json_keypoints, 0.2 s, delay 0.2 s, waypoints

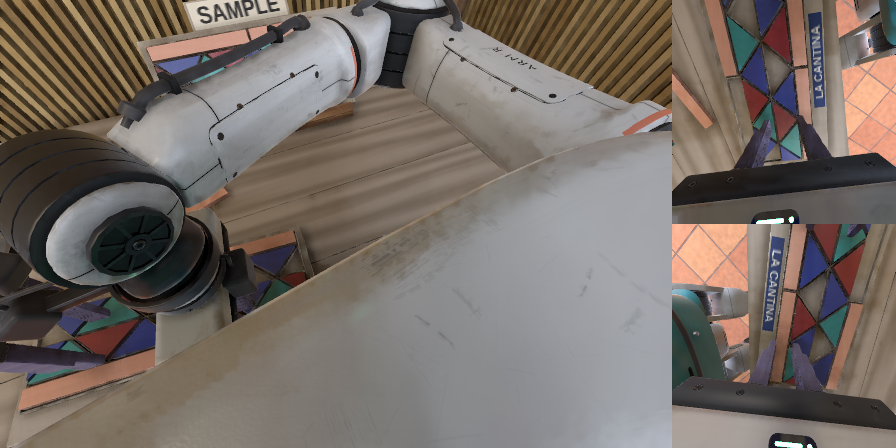R 253 30 904, 0 0 -100, 97 -23 0, 29. L 336 210 903, 0 0 -100, -97 23 0, 48. Base. Camera 128 -35 1270, 44 -27 -86, -52 -86 0
{"right": {"points": [253.4, 29.4, 1023.9, 229.5, 35.3, 903.9, 277.4, 24.0, 903.9]}, "left": {"points": [336.0, 210.2, 1022.6, 302.8, 217.9, 902.6, 369.4, 202.5, 902.6]}, "base": [0.0, 0.0, 0.000]}

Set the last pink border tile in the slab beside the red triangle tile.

{"right": {"points": [270.3, -9.6, 1048.3, 235.7, -1.8, 928.5, 303.9, -18.0, 928.2]}, "left": {"points": [357.8, 196.7, 1038.0, 328.9, 204.2, 918.0, 386.5, 189.6, 918.0]}, "base": [-0.3, 0.0, 0.000]}
